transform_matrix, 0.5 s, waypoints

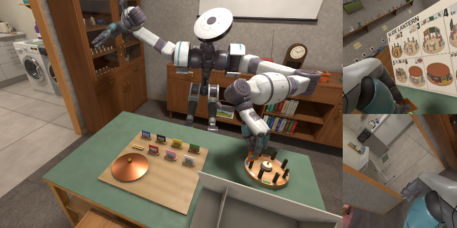R 490 -608 462, 86 -35 -37, -49 -78 -40, 119, tips 21 -14 152, 30 130 154, 6 130 155. L 892 211 143, 21 15 -97, -76 -59 -26, 0, tips 21 -49 153, 25 -68 155, 9 -55 79. Base. Camera 1464 -15 648, -83 -16 -53, -19 98 0
right matrix: 0.144 -0.486 0.862 0.490 -0.522 -0.777 -0.351 -0.608 0.840 -0.400 -0.365 0.462; gripper: 0.119; thumb: 0.021 -0.014 0.152; index: 0.030 0.130 0.154; middle: 0.006 0.130 0.155
left matrix: 0.613 -0.761 0.214 0.892 -0.790 -0.595 0.147 0.211 0.015 -0.259 -0.966 0.143; gripper: 0.000; thumb: 0.021 -0.049 0.153; index: 0.025 -0.068 0.155; middle: 0.009 -0.055 0.079
base: 0.000 0.000 0.000

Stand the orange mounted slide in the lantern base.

right matrix: 0.144 -0.486 0.862 0.490 -0.523 -0.777 -0.351 -0.608 0.840 -0.400 -0.366 0.462
left matrix: 0.692 -0.722 -0.009 0.908 -0.711 -0.683 0.170 0.339 -0.128 -0.111 -0.985 0.132; thumb: 0.022 -0.057 0.150; index: 0.026 -0.060 0.152
